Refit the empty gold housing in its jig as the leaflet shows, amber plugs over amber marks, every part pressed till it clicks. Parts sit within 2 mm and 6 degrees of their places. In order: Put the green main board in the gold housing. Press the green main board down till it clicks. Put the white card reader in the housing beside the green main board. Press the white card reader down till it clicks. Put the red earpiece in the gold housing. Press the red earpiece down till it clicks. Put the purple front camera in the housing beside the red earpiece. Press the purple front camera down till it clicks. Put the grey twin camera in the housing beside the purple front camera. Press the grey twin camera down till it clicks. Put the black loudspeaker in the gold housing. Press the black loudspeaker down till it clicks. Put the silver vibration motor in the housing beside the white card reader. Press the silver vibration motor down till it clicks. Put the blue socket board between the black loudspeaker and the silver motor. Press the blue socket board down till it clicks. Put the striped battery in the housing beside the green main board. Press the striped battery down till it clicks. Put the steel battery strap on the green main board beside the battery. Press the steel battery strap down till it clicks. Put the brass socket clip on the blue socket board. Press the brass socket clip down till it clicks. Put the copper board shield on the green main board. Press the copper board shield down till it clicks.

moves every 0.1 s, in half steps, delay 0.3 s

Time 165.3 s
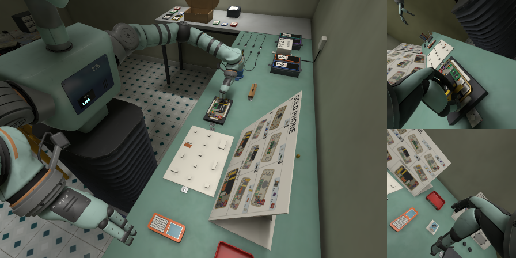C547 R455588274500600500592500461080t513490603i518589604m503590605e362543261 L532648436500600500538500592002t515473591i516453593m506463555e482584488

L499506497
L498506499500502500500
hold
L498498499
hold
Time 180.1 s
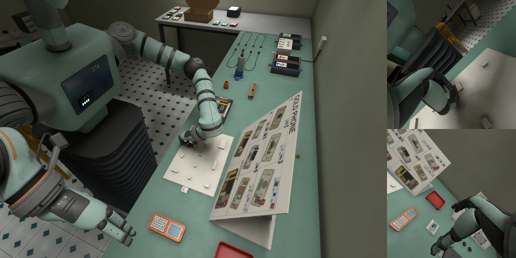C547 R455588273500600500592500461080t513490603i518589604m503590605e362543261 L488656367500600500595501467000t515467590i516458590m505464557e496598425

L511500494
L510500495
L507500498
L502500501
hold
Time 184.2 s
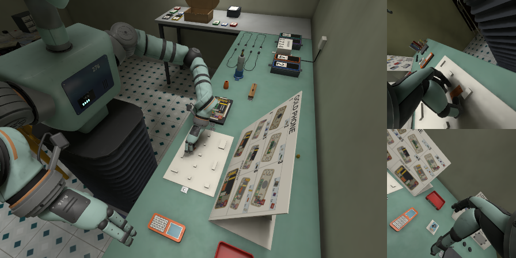C547 R455588273500600500592500461080t513490603i518589604m503590605e362543261 L492656364500600500547500588016t514481590i514441591m505464562e494602455

L499500502i500499501
hold
Lt500498500i500502501
Lt500495500i500504501
L499498504
Li500504501
Lt501498500i501504500
L499498502i501505500
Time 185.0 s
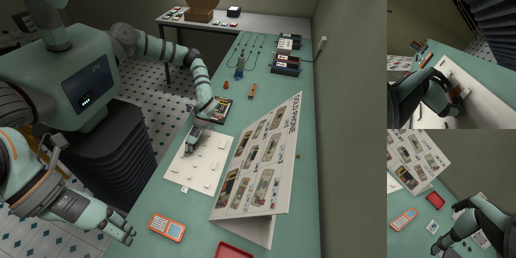C547 R455588273500600500592500461080t513490603i518589604m503590605e362543261 L492656364500600500547500588013t514478590i514443591m505464562e494602455

Lt500498500i500504500
Lt500497500i500504500
Lt500501500i500500501
Lt500499499i500502499m500500499
Lt500497498i500503498m500500497
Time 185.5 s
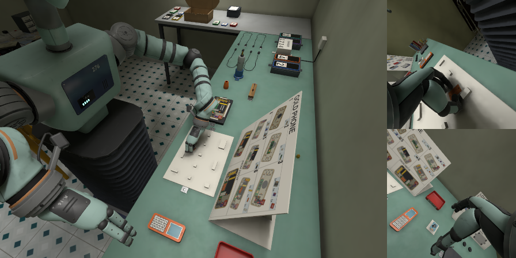C547 R455588273500600500592500461080t513490603i518589604m503590605e362543261 L492656364500600500547500588007t515475591i515449591m505464562e494602455

Li500504499
Lt500496499m500500497
Lm500500497
L499498502
L499496502i501504498m500500497
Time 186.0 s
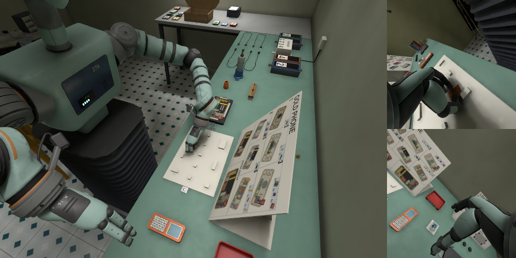C547 R455588273500600500592500461080t513490603i518589604m503590605e362543261 L492656364500600500547500588007t515475590i515449591m505464559e494602455

L499492502
L499488502
L499476502m500499498
L499466504
L502462511500492500500
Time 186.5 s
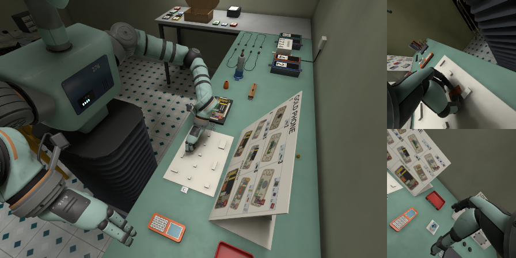C547 R455588273500600500592500461080t513490603i518589604m503590605e362543261 L493655364500600500548500588006t514475591i515449592m505464556e494601455

L510462523500482500500
L526472555500462500500
L541482589500442500500
L548490609499432502500
L551496616499428502500
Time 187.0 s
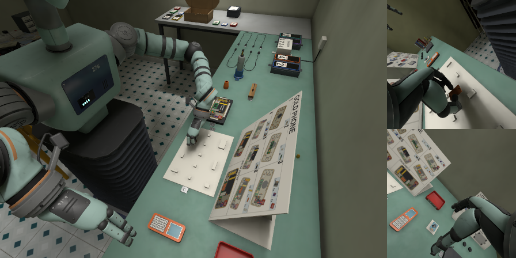C547 R455588273500600500592500461080t513490603i518589604m503590605e362543261 L496646370500600500533499594007t514475591i515449592m505463554e494594463

L555498618500426500500
L554498615501426498500
L551498608500426500500
L548500602500426500500
L542502591502426501500
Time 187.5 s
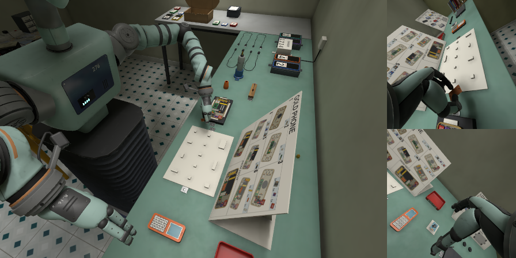C547 R455588274500600500592500461080t513490603i518589604m503590605e362543261 L511645402500600500465500594007t514475591i515449592m505463554e480582491

L535502576503430499500
L526508555501440498500
L518514537501452498500
L511512521501468498500
L505506508500484500500
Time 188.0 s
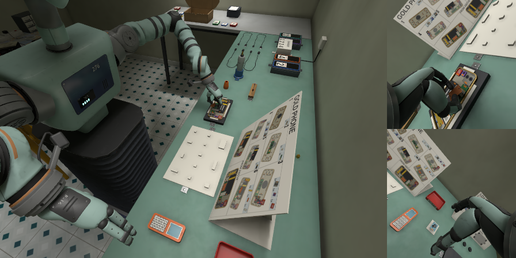C547 R455588274500600500592500461080t513490603i518589604m503590605e362543261 L521646424500600499415500553007t514475591i515449592m505463554e471576499

L499502502500494500500
hold
hold
hold
hold
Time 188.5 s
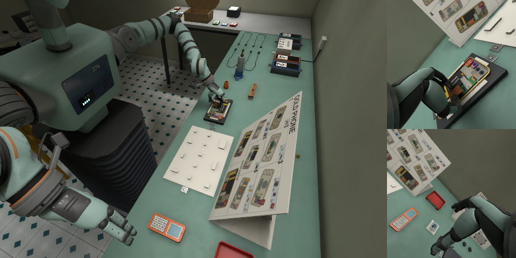C547 R455588274500600500592500461080t513490603i518589604m503590605e362543261 L523649427500600500408500539007t514475591i515449592m505463554e470578499

hold
L496496499
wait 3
L499502502500494500500
L499508502500490500500
L499508502500492500500
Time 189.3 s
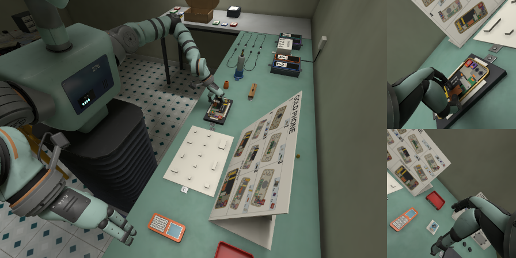C547 R455588274500600500592500461080t513490603i518589604m503590605e362543261 L523648427500600500408500539007t514475591i515449592m505463554e470578499

L498506499
L498504499
hold
hold
Lt501497498i500502499
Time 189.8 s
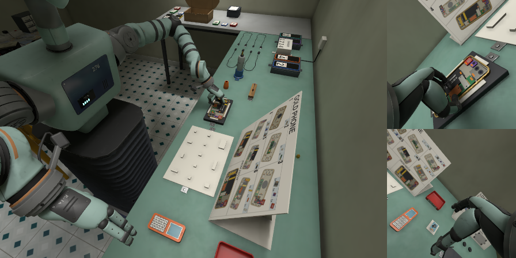C547 R455588274500600500592500461080t513490603i518589604m503590605e362543261 L523651427500600500406500534007t514475591i515449591m505463554e471581499

Lt500499500i500501500
Lt500501500i500499500
Lt500502500
Lt500503500i500497500
Lt500503500i500497500
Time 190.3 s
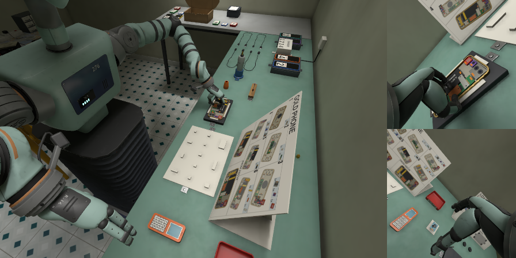C547 R455588274500600500592500461080t513490603i518589604m503590605e362543261 L523651427500600500406500534007t514476591i515449592m505463554e471581499

Lt500503500i500497500
hold
L497496501
L497494501
L497492501t500498500i499499500m500501503
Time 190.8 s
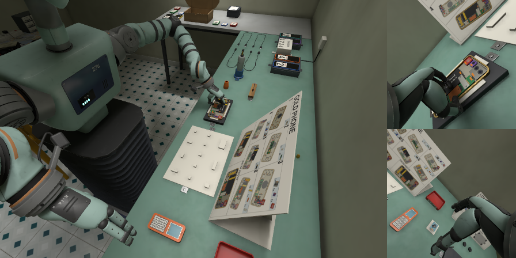C547 R455588274500600500592500461080t513490603i518589604m503590605e362543261 L523651427500600500406500534013t514480591i515446592m505463554e471581499

L497492501m500500505
Li499499500m500501506
Li500499500m500500505
hold
Lt500497500i500503500m500500502
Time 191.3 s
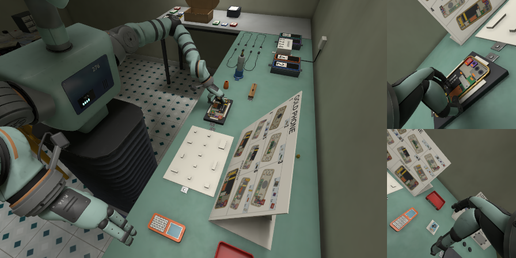C547 R455588274500600500592500461080t513490603i518589604m503590605e362543261 L523650427500600500406500534012t514478591i514444592m505463558e471580499

Lt501495500i501505500
Lm500500501
Li501505500
Lt500498500i500505500
Li500505500
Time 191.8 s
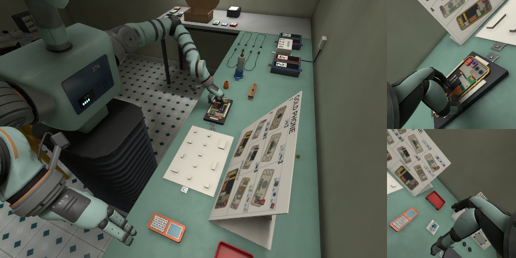C547 R455588274500600500592500461080t513490603i518589604m503590605e362543261 L523650427500600500406500534006t515474591i515448592m505464562e471580499

Lt500498500i501505500
Lt500497500i501505500
Lt500496500i501505500
Lt500496500
Lt500495499
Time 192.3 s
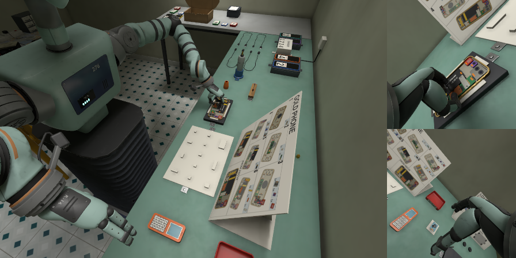C547 R455588274500600500592500461080t513490603i518589604m503590605e362543261 L523650427500600500406500534000t515471591i516455592m505464562e471580499

L499498502t500495499
L499500502t500495499
Lt500499499i500502498
Lt500498499i500503498m500500498
L497498501m500500497
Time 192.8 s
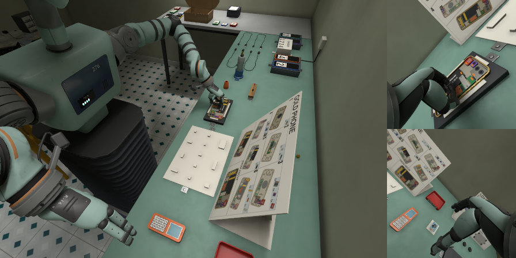C547 R455588274500600500592500461080t513490603i518589604m503590605e362543261 L523650427500600500406500534000t515466591i516457592m505464562e471580499

L497500501
L498502499m500500497
L498502499
L497502501
Lt501498499
L499502502502496501500
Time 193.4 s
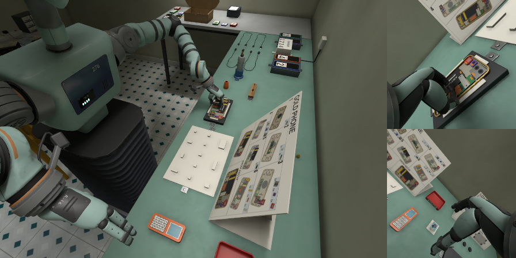C547 R455588274500600500592500461080t513490603i518589604m503590605e362543261 L523651427500600500406500534000t514467591i516458591m506463559e471581499

L499502502502492501500
L497502501500494500500
hold
hold
L497502501500498500500
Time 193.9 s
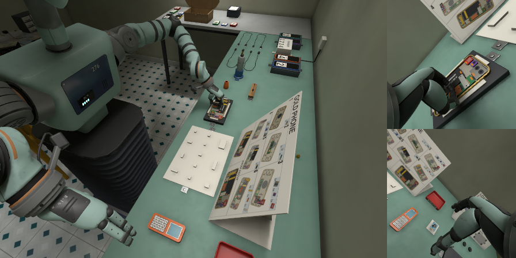C547 R455588273500600500592500461080t513490603i518589604m503590605e362543261 L523651427500600500405500531000t514467590i516458591m506463558e471582499

L497504501500496500500
L499510502
L497516501
L497522501
L497526501
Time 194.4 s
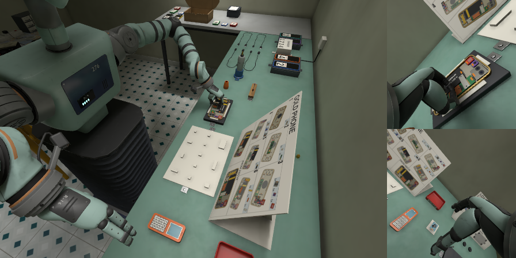C547 R455588274500600500592500461080t513490603i518589604m503590605e362543261 L523651427500600500404500529000t514467590i516458591m506463558e471582498

L497528501
L497524501
L497516501
L497506501
L497496501
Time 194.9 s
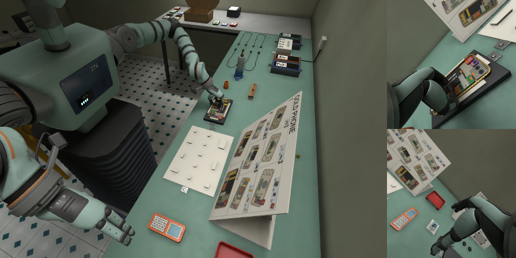C547 R454588274500600500592500461080t513490603i518589604m503590605e362543261 L523652428501600499404501529000t514467589i516458589m506463558e471583498

L497490501
L497490501
hold
hold
L498496499
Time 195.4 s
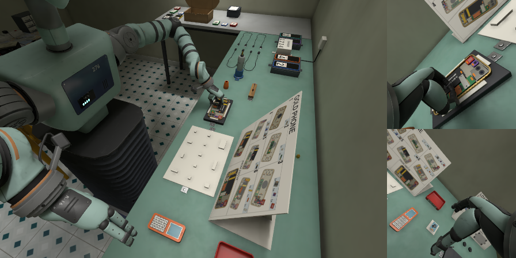C547 R455588273500600500592500461080t513490603i518589604m503590605e362543261 L523651428500600500404500529000t515467590i516458592m506464558e471582499

Lt500498499
L500492500t500506507i498493507m500500501
L499484502t498525515i496471515m500500502
L494470504t497539512i495456511m500500504
L490458509t500535506i498464504m500500504
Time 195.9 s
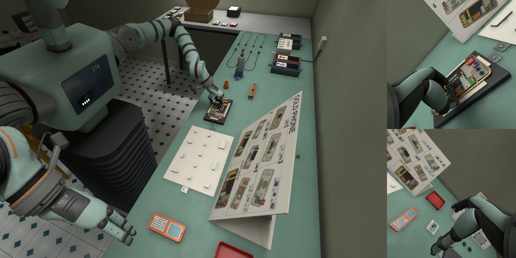C547 R455588274500600500592500461080t513490603i518589604m503590605e362543261 L523650427500600500404500529000t515467591i516458592m506464558e471581499

L479456522t500523499i501477497
L467456535t500511498i502492498
L461454539
L461454539
L465454536
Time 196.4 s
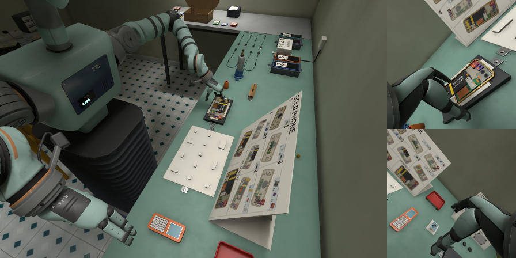C547 R455588274500600500592500461080t513490603i518589604m503590605e362543261 L520641431500600500404500529057t513508604i512413604m506464562e467568502

L471456530
L479456522
L485458516
L492468510
L494480504
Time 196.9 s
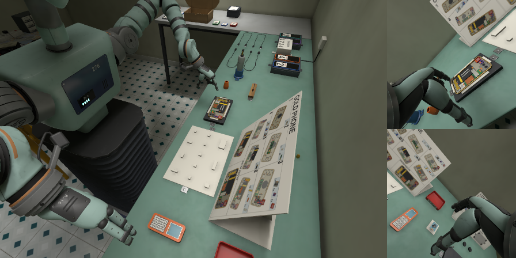C547 R455588274500600500592500461080t513490603i518589604m503590605e362543261 L511629440500600500404500529061t513511603i513411604m506464562e456542500

L497490503
hold
hold
hold
hold
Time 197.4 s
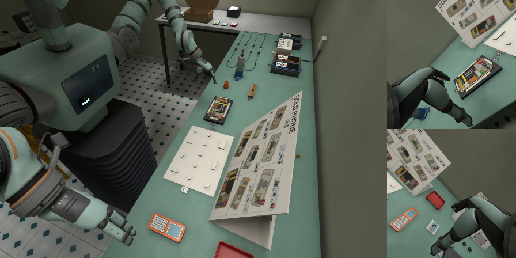C547 R455588274500600500592500461080t513490603i518589604m503590605e362543261 L509623442500600500404500529061t513511603i513411604m506464562e453536498

hold
hold
hold
hold
hold
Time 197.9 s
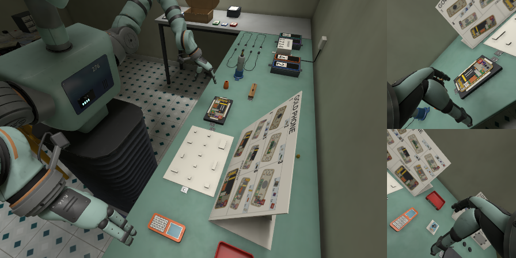C547 R455588274500600500592500461080t513490603i518589604m503590605e362543261 L510623442500600500404500529061t513511603i513411604m506464562e453536498

hold
hold
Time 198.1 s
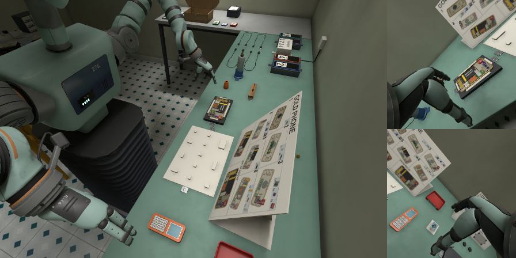C547 R455588274500600500592500461080t513490603i518589604m503590605e362543261 L510623442500600500404500529061t513511603i513411604m506464562e453536498

hold
hold
hold
hold
hold
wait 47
done
